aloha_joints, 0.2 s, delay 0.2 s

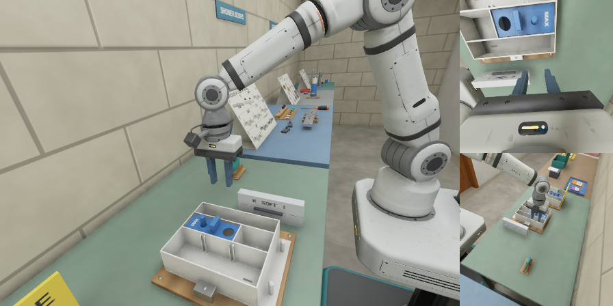R joints -30 21 97 0 61 -60, 514 263 133, 0 0 -100, 100 1 0, 34. Torso joints 424. Camera 276 670 424, 41 -81 -42, -90 -42 -8
[-0.524, 0.375, 1.698, 0.000, 1.066, -1.053, 0.31, 0.424]

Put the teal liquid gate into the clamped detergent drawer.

[-0.346, 0.344, 1.744, -0.003, 1.059, -1.220, 0.31, 0.424]
